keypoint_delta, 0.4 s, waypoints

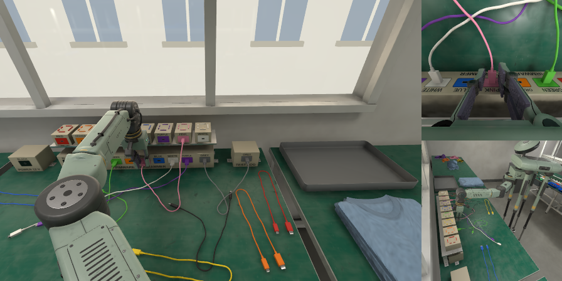R -279 505 625, 0 99 15, -100 0 -3, 26. Base. Camera 568, 0 54 84, 100 0 0

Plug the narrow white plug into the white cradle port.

R500474475 B500500500
